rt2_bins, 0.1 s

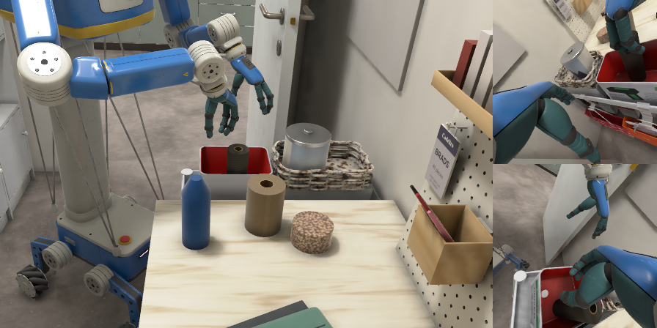R 469 -44 867, -8 -13 -99, 14 98 -14, 35, tips 15 22 125, 21 72 126, 4 72 126. L 442 158 859, 0 0 -100, -100 0 0, 96, tips 15 12 123, 21 -106 124, 4 -106 125. Base. Camera 1050 -935 1420, -41 75 -52, 86 51 6

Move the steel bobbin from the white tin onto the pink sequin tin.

0 128 128 128 128 128 128 163 128 128 128 128 128 128 128 128 128 128 128 121 128 128 128 0 128 128 128 128 128 128 128 128 128 128 128 128
